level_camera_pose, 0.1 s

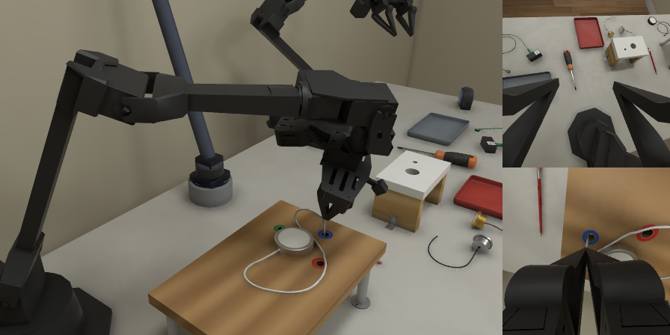R 114 383 577, -22 95 23, -34 14 -93, 0. L 380 226 1166, 29 79 -54, -80 -11 -59, 66. Camera 540, 0 47 88, 100 0 0
R529596394478595523466514407000 L595557541529579446420489441066

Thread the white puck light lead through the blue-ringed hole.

R529598394466591525464512408000
